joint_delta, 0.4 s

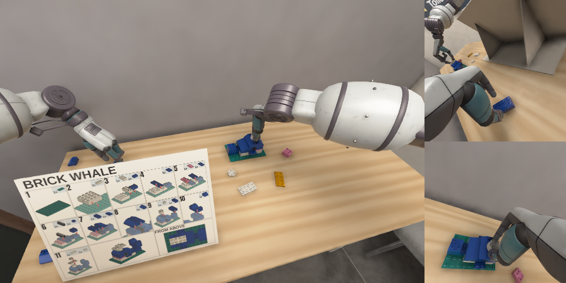R joints 114 40 -97 108 46 -67 75, 768 -60 102, 0 2 -100, 100 8 0, 13, tips 21 34 153, 23 80 155, 9 55 79. L joints 102 81 -90 98 123 -70 -92, 567 472 56, 1 1 -100, 12 99 1, 23, tips 21 -28 153, 22 -88 155, 8 -54 93. Torso joints 403. Base. Head 11 46. Camera 226 15 594, 68 13 -72, 19 -98 0

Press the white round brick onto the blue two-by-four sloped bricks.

R498497490495494509505487t504526492i504475491m500501499 L499498500498500500500501t500501501i500500500m500500500 B500500500 E499500
